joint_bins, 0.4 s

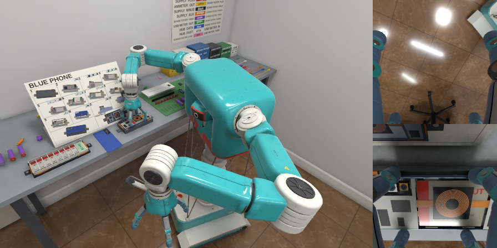R joints 76 62 -68 123 87 -88 -80, 393 -214 40, 1 0 -100, -92 40 -1, 98, tips 0 -56 123, 55 0 123, 0 56 123, -55 0 123. L joints 70 89 -51 108 -78 98 -53, 423 413 155, 0 0 -100, 0 -100 0, 126, tips 0 73 123, 73 0 123, 0 -73 123, -73 0 123. Torso joints 323. Base. Camera 500 718 729, -31 -72 -62, -93 36 6

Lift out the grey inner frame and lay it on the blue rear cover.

127 128 127 128 126 129 128 177 128 137 128 119 128 128 128 128 128 137 128 128 128 128 128 128 128 128 128 255 128 128 128 128 128 128 128 128 128 128 128 128 128 128 128 128
